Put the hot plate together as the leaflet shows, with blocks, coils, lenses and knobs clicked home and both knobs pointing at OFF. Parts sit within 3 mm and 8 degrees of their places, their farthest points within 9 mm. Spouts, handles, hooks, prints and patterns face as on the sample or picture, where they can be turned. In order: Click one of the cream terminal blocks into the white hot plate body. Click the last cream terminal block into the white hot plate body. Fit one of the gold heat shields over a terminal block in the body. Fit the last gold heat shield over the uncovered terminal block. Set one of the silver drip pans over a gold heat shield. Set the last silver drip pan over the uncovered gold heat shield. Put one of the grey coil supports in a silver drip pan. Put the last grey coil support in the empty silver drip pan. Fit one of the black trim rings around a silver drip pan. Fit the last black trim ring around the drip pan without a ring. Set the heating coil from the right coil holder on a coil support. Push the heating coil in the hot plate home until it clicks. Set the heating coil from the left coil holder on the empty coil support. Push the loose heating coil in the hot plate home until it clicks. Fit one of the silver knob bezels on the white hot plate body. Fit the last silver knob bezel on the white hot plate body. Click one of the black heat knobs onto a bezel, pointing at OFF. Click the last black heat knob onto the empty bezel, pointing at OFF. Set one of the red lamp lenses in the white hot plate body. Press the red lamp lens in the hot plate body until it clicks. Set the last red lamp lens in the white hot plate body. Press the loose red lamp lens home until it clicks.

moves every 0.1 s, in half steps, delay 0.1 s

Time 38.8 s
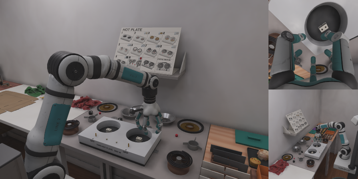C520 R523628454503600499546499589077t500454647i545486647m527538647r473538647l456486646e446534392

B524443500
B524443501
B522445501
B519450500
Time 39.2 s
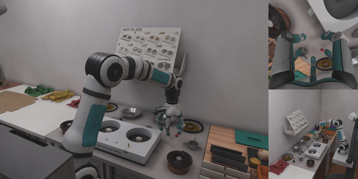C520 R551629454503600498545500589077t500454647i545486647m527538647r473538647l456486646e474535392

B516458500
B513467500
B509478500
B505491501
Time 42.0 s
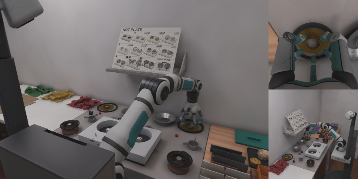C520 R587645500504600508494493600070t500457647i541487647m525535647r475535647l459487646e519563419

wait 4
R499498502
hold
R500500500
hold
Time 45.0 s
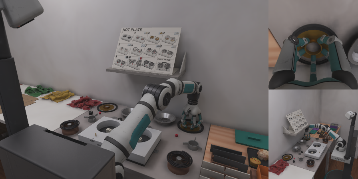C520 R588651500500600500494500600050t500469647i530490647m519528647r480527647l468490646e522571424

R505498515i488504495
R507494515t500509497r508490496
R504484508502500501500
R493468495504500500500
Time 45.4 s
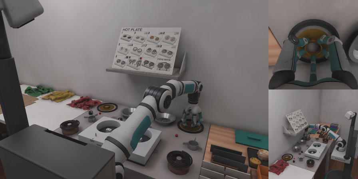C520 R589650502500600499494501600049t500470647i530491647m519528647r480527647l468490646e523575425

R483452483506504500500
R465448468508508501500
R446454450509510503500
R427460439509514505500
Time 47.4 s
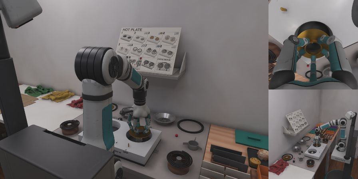C520 R506633457500600500545500590049t500469647i530490647m519527647r481527647l468490646e475528371

hold
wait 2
R499502504
hold
Rm494489496l510503497
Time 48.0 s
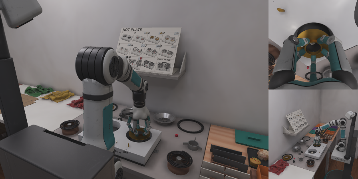C520 R506635457500600500544500590049t500469647i530490647m519527647r481527647l468490646e476528372

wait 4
R499502504
hold
Ri489505496m493489496l510502496
hold
hold
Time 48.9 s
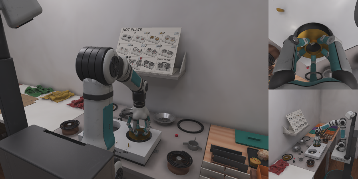C520 R506635458500600500544500590049t500469647i530490647m519527647r481527647l468490646e476528372

R499510504
R499522504
R497538501
R496548500497500501500
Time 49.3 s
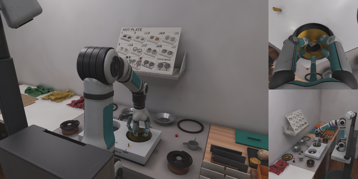C520 R506638458500600500544500590049t500469647i530491647m519527647r481527647l469490646e476528373

R497542501
R499528502
R499518502
R499514504
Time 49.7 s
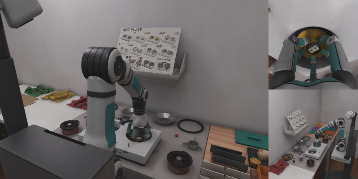C520 R506646457500600499544501590049t500469647i530491647m519527647r481527647l469490646e477529378

R499508504
R499504502
hold
hold
Rt500507498i491504497m495492497r506493497l507502497
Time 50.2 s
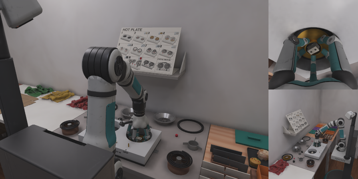C520 R506647457500600499544501590050t500469647i531490647m520528647r481528647l468490646e478529378

R499504502t500502499i497501499m498497499r502498499l503501499
Rt500499500i501500500m500501500r500501500l499500500
hold
Rt500499500i501500500m501501500r500501500
Ri501500500r499501500l499500500
Rt500497500i503499500m502502500r498502500l497499500
R499502504t500493500i508498500m504506500r495505500l494498500
R499494504t500490499i512496499m507509499r493509499l491497500
R497482501t500489499i512496499m509511499r491511499l489496500
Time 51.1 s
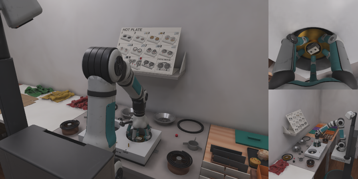C520 R506647457500600499544501590058t500464647i534489647m521530647r478530647l464489647e478529379

R499460504i507497500m508510500r494508500l492497500
R500444504m507508500r495506500l496498500
R500440504i502499500m505506500r497504500
R499444504m500499500r500499500l501500500
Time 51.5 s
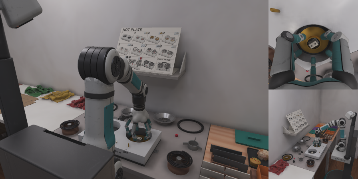C520 R506638457500600499544501590083t500454646i545485647m531542646r470540646l455485647e476528374

R499456504m497496500r502497500
R499474502i499500500
R499490504i499500500m497497500
hold
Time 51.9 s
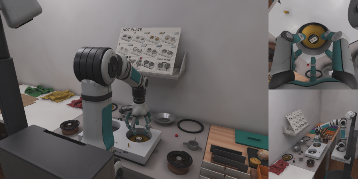C520 R506629457500600499544501590080t500453646i545485646m529539646r471539646l455485647e475528370

R499502502
hold
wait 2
B500502500
B500510500
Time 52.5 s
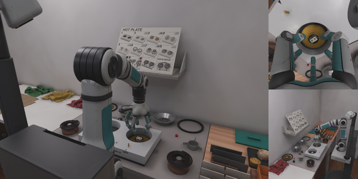C520 R506629457500600499544501590078t500453646i544485646m528538646r472538646l455485647e475528370

B501521500
B501533500
B501543501
B502550500
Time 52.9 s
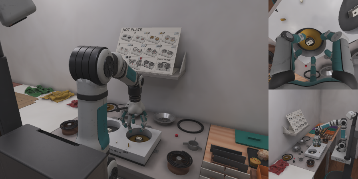C520 R497628461499600500544501590078t500453646i544485646m528538646r472538646l455485647e468528375

B503555499
B503558498
B503560499
B502560499
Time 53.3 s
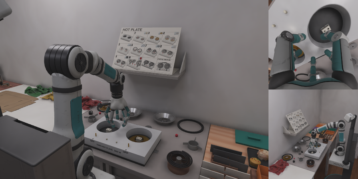C520 R473629475500600499544501590078t500453646i544485646m528538646r472538646l455485647e446528389

B502560499
B502557500
B503553497
B503548497
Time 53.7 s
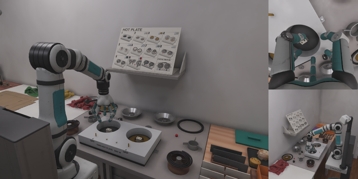C520 R453631490499600498544503590078t500453646i544485646m528538646r472538646l456485647e423528400

B500537501
B500526501
R503504499500500500500 B500514501
hold
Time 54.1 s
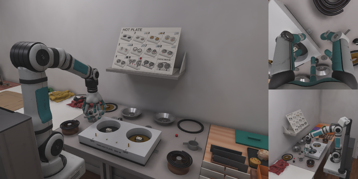C520 R438629494500600499545501590078t500453646i544485646m528538646r472538646l456485647e406528404

hold
hold
hold
hold
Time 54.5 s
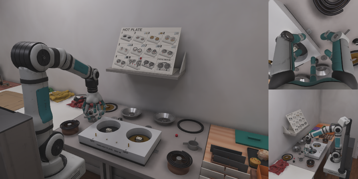C520 R438629494500600499544501590078t500453646i544485646m528538646r472538646l456485647e406528404

hold
hold
R498502510t500499500i501500500m501501500r500501500l499500500
R498504527t500497500i503500500m501502500r499502500l498499500
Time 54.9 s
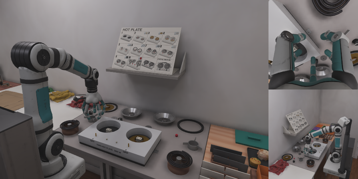C520 R438629495500600499544501590078t500453646i544485646m528538646r472538646l456485647e406528405

R498508552501500498500
R499510577
R501514601501498498500l499500500
R502516616
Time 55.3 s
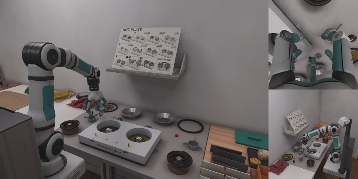C520 R438631509501600499544501590083t500451646i547485646m528540646r471540646l454485647e408529415

R502520622503500497500
R502522622
R504524621505500498500
R506526622
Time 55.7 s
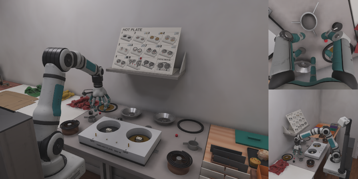C520 R440635536502600500544499590083t500451646i547485646m528540646r471540646l454485647e413536439

R508528622507500498500
R509530619509502499500
R507530601509502499500
R504528581509500499500
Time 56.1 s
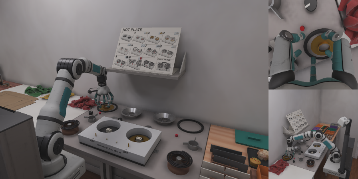C520 R442641563503600503544496590083t500451646i547485646m528540646r471540646l454485647e416551461

R501520554507500498500
R499512532505500498500
R497506514
hold
